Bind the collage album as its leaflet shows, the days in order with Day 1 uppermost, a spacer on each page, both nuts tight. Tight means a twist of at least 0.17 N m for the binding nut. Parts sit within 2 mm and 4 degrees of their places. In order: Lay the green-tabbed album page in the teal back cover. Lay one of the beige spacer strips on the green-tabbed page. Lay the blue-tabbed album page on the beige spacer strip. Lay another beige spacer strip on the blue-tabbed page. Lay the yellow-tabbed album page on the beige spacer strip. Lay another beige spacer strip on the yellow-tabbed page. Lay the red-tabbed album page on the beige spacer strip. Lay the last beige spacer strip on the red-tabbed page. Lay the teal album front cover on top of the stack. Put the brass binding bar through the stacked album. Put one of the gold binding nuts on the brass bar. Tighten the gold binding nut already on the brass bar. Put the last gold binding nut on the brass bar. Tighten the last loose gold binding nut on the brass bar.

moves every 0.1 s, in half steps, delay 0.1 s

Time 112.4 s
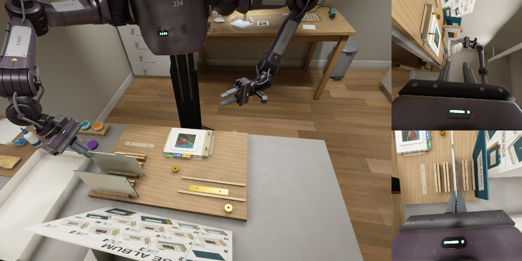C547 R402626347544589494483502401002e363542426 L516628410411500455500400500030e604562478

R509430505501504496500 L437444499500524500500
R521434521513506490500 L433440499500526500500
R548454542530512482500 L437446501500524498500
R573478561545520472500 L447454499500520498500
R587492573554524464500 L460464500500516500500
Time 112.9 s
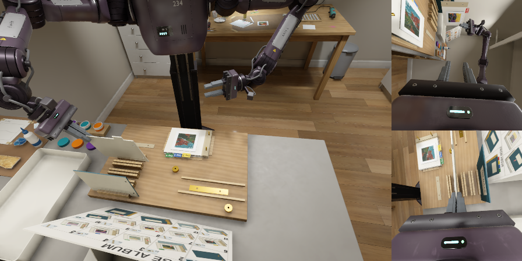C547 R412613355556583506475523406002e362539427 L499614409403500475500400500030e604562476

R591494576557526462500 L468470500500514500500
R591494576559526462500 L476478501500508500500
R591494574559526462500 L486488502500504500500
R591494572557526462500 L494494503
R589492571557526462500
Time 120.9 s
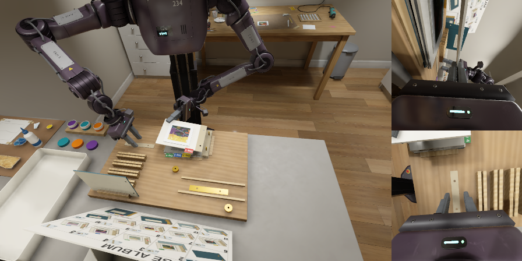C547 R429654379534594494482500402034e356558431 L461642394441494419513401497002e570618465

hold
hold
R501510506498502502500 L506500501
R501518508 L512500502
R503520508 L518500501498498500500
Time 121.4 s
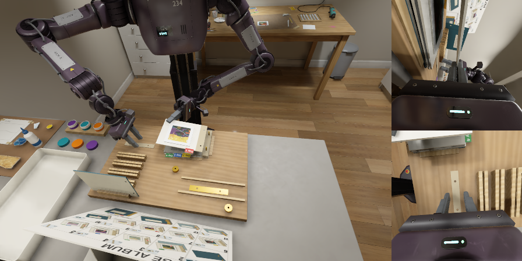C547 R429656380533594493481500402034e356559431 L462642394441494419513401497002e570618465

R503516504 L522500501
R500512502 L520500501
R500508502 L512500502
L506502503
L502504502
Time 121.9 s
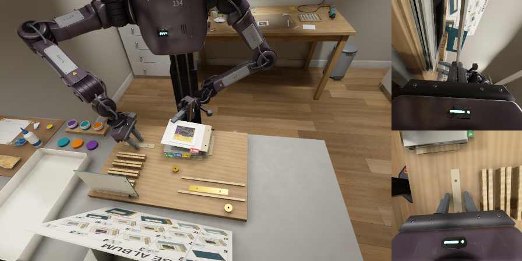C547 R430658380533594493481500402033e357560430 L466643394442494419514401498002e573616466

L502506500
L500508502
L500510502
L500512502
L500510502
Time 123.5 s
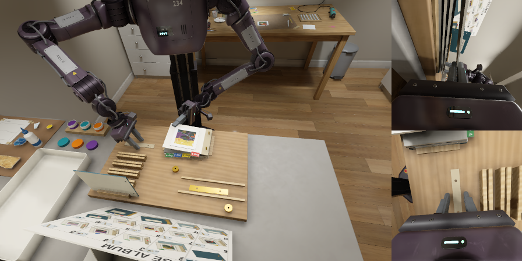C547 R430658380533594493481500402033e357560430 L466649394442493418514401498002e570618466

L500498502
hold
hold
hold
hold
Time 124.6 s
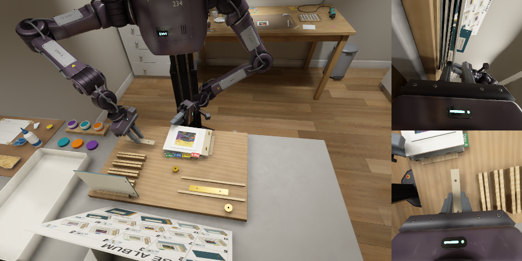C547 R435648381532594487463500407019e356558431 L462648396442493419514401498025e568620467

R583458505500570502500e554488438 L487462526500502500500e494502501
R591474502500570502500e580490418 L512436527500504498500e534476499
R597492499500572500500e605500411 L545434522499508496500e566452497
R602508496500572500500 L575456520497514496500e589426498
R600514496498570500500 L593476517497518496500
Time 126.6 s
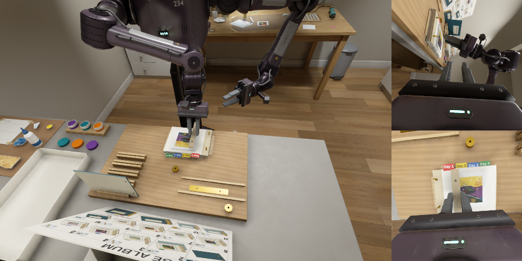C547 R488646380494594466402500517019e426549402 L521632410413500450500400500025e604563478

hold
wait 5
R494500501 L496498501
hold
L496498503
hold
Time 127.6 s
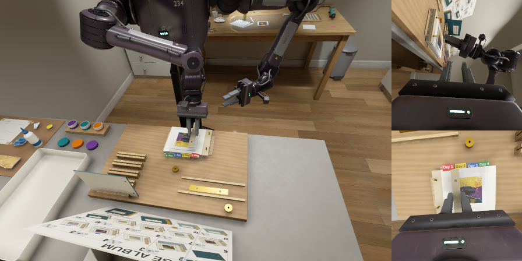C547 R488647380494594466402500517019e426549402 L520632410413500450500400500025e604563478

hold
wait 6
R506498499
R516498496
R529500492
R541500488
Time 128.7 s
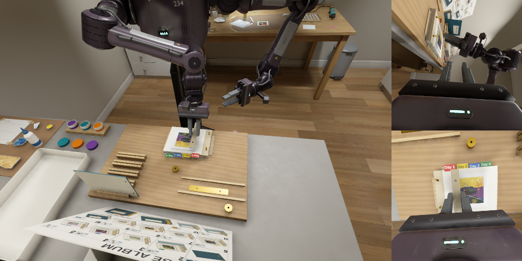C547 R490647379494594467402500518019e430549402 L520632410413500450500400500025e604563478

R544500486498500500500
R541500486
R527498490
R514498496
R506498499
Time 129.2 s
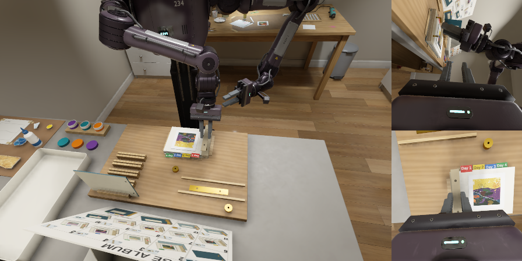C547 R501647375494594466402500518019e439551404 L521632410413500450500400500025e604563478

R502500500
R500502502
R498506502
R496508503
R496508503
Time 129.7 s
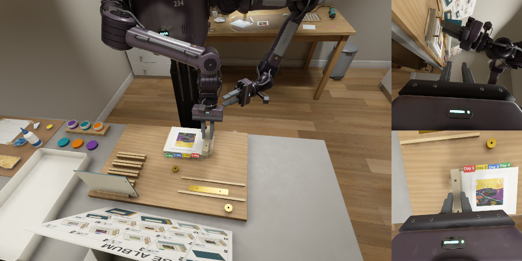C547 R502648375494594466402500518019e439552405 L520632410413500450500400500025e604563478

R498508502
R498510502
R498510502
R498510500
R498508500
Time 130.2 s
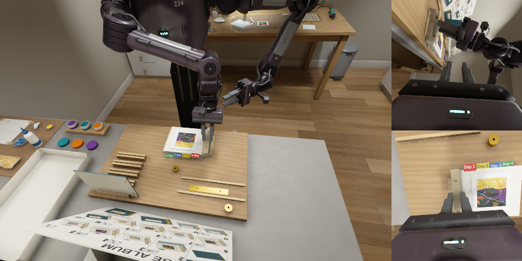C547 R502651375494594466402500517019e440554405 L520632410413500450500400500025e604563478

R496506503
R496506503
hold
hold
hold
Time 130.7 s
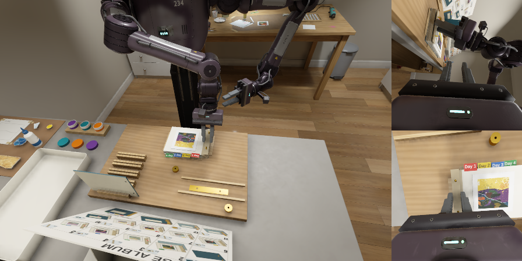C547 R502652375494594466402500517019e440555405 L520632410413500450500400500025e604563478

R498498500
hold
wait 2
R498500502500500498511
hold
R498500502500500500500
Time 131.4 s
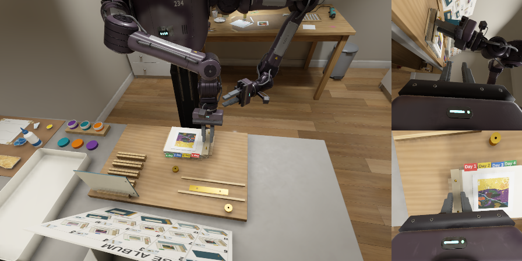C547 R502652375494594466402500518019e440555405 L520632410413500450500400500025e604563478

hold
hold
hold
R496490503
R494474503
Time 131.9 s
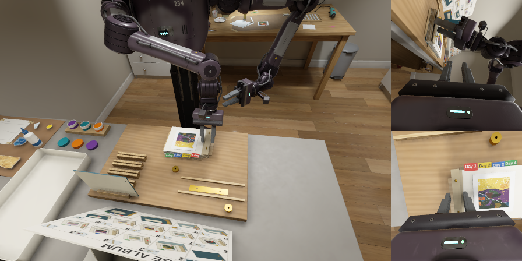C547 R502652375494594466402500517030e440554405 L520632410413500450500400500025e604563478

R480462499500494500500
R446462487498480500500
R414468476496466499500
R395476472495460497500 L494498501
R391478471497460496500
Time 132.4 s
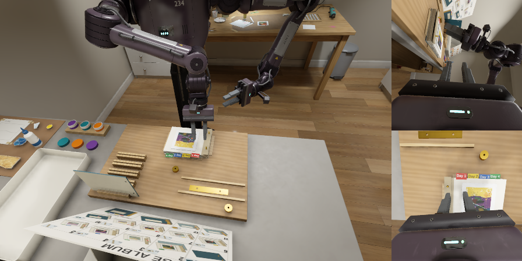C547 R488644371501593463400501499030e417546402 L520632410413500450500400500025e604563478

R391478473497458496500e366468521
R395478472495458497500e369470534
R395478474495458497500e373480546
R393480472495458497500e382490555
R391480471495456497500e388500564
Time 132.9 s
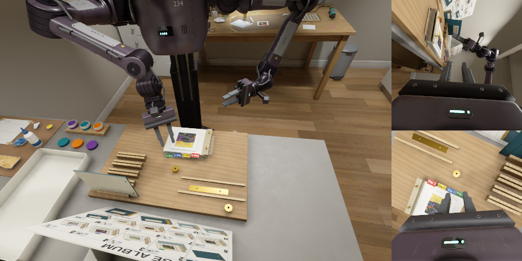C547 R459638362518591464408503461030e381539412 L520632410413500450500400500025e604563478

R393478470495456497500e398516567
R395476468495458497500
R398476462495458497500e442516550
R401474457495458497500e463514535
R403472453496458499500e482506519
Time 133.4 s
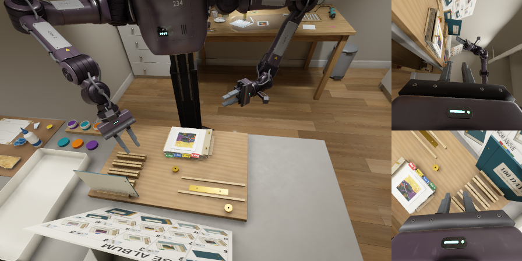C547 R431632352535589471431503428030e361542428 L520632410413500450500400500025e604563478

R404470447496456499500e498504500
R407468444495458497500e517502479
R412470446495458497500e535496463
R420476448496460499500e551500448
R435484454496466499500
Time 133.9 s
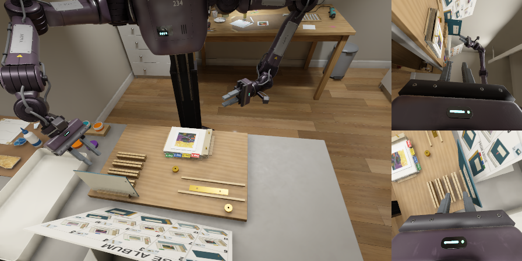C547 R405624337547587484465501406030e366542422 L520632410413500450500400500025e604563478

R457498464498474498500
R482514474498484498500
R500524484498490500500
R507526495
R510520501
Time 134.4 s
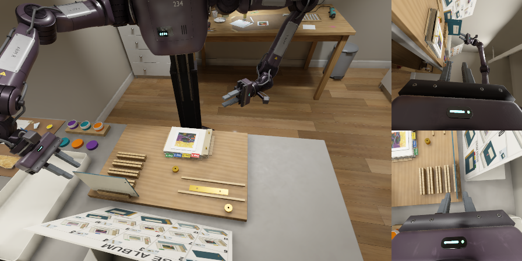C547 R398627329550586492483500401030e377546413 L520632410413500450500400500025e604563478

R506512503
R502504502
R500500502
hold
hold
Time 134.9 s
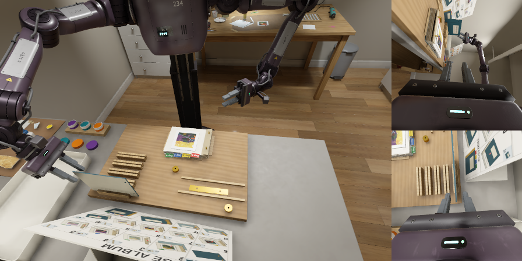C547 R399630328550586491483500401030e377547412 L520632410413500450500400500025e604563478

hold
hold
R501498504
hold
R501498504
hold
hold
R501498504500500500470 L500498502500500500505
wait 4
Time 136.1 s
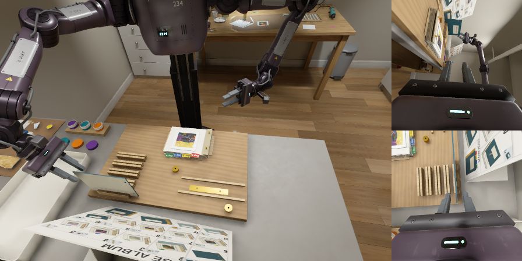C547 R400629329550586491483500401029e377547413 L520632410413500450500400500030e604563478

hold
hold
hold
R498496500 L496496503
R498486500 L488490502500504500500
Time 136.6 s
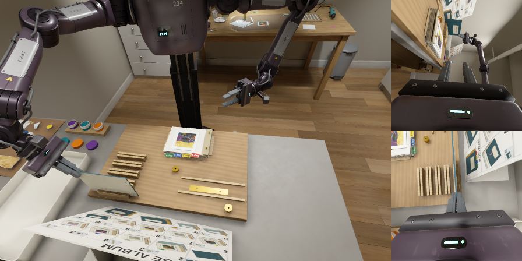C547 R400629329550586492483501402002e377547412 L520632410413500450500400500030e604563478

R498468500 L474480502500510500500
R500444500 L458464500500516500500
R505432507500502498500 L443452500500520500500
R517432524509506493500 L435444499500524500500
R537446545522510485500 L433442499500526500500
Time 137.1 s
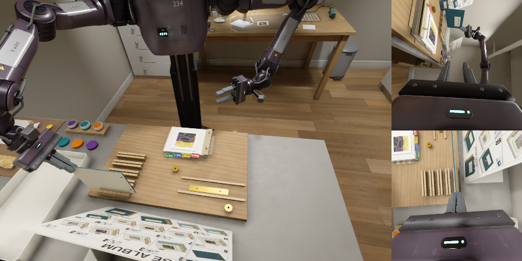C547 R400618330550586492481502402002e376540415 L510623410408500462500400500030e604561478

R564470570537516475500 L439446498500524500500
R583490589550522467500 L449456499500520500500
R590496599556524464500 L460464502500514498500
R593496600555524462500 L470472502498510498500
R592496598555524462500 L480482503498508500500
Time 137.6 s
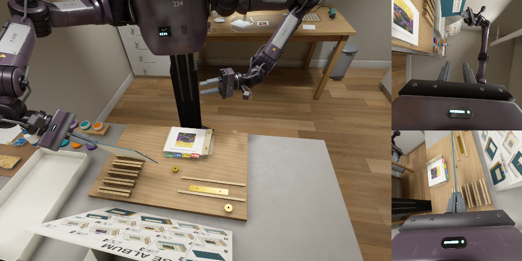C547 R420612350571569512470546416002e366546421 L495611409402500480500400500030e603563475

R590494597555524462500 L490490501
R590494595555524462500 L496496503500502500500
R587492591556526464500
R585492587554526464500
R578492580550522467500
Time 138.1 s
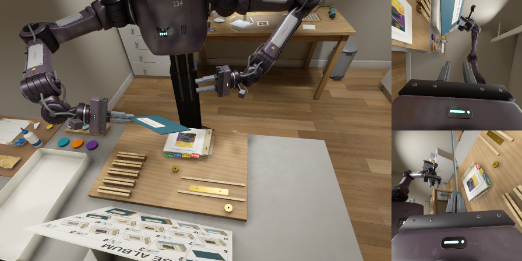C547 R445611375593532519478588458002e352569438 L493609409401500483500400501030e603564474

R566494570544520470500
R556496557537518475500
R545496546530514480500
R533496534520510485500
R519498522513506490500
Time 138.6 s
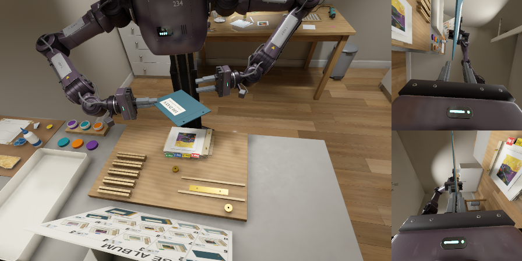C547 R460609391599504511496600494002e349579450 L493609409401500483500400500030e603564474

R510498513507504493500 L498498500
R505498507 L492498499
R503498506502500498500 L482498499
L469500498
L461498497
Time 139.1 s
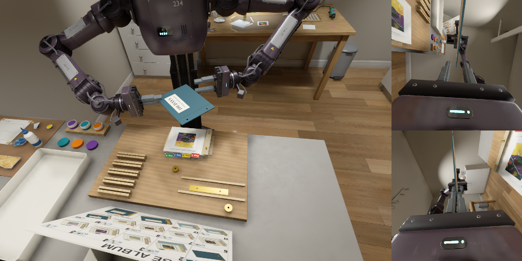C547 R463609393600500508500600500002e349581451 L491609408401500483500400500030e603567472

L459498496
L463498495
L473498498
L486498500
hold
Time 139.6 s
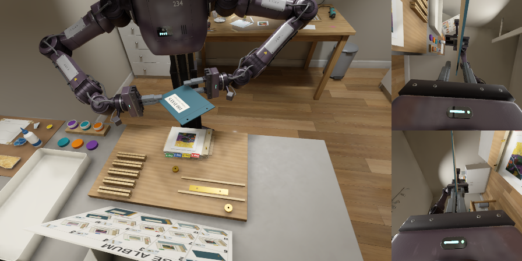C547 R463609393600500508500600500002e349581451 L481609407401500483500400500030e601573467

L498500502
hold
hold
hold
hold
L503498504
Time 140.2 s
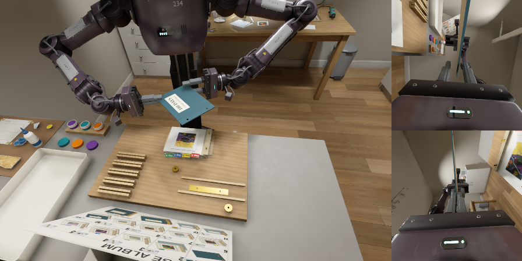C547 R463609393600500508500600500002e349581451 L481609407402500483500400500030e601573467

hold
L502500502
hold
hold
L500498502500500500470
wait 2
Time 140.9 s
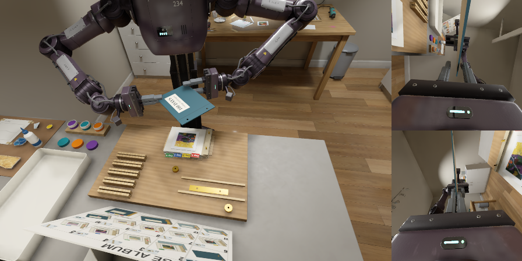C547 R463609393600500508500600500002e349581451 L481609407402500483500400500030e601573467

hold
hold
hold
hold
hold
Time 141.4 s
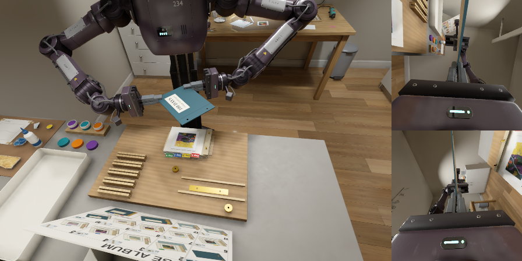C547 R463609393600500508500600500002e349581451 L481609407402500483500400500002e601573467

R500498502500500500523
hold
hold
hold
hold
R498500502
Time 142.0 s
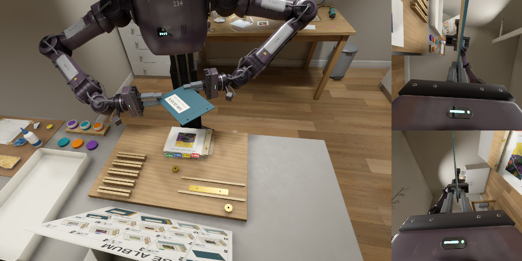C547 R463609393600500508500600500025e349581451 L481609407402500483500400500002e601573467

R494500503
R484500502
R470500500498500500500 L496500503500498500500
R451500499494498503500 L492506499500492502500
R447506497487492510500 L485518492501484504500
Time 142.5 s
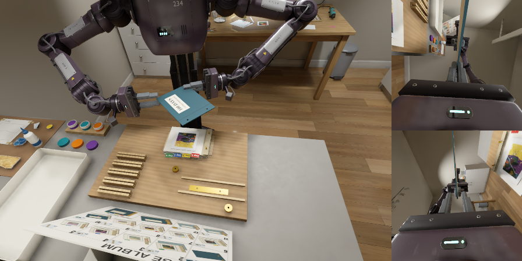C547 R456609393600501509499600498025e348578454 L481610406402500480500400500002e601574467

R461518497471482524500 L474532485503472504500
R480528499456474534500 L462546477505460505500
R490532499449468539500 L453558470505450509500e459594479
R492534497446466544500 L449564469505444509500
R489534495444466544500 L449568469505440509500
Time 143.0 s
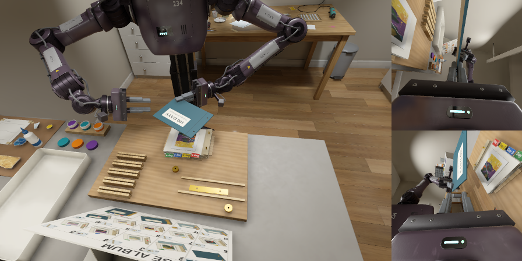C547 R450617391590538524475587457025e350570443 L470623399417495445508400498002e592595463

R485532496444468544500 L454570474505444507500
R485532496446468544500 L461566483505454505500
R487532494445466542500 L474558489505468503500
R488530489447468542500 L489544495502484502500
R488526488451472539500 L500526498
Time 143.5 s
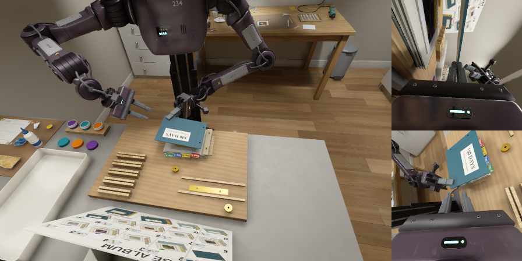C547 R445626389559579516470539413025e354563434 L461640394442494419514401498002e570619468

R490520489458474534500 L502512500
R493516493466478529500 L500504502
R493512495471484522500
R495508497478488515500
R498506498487492510500
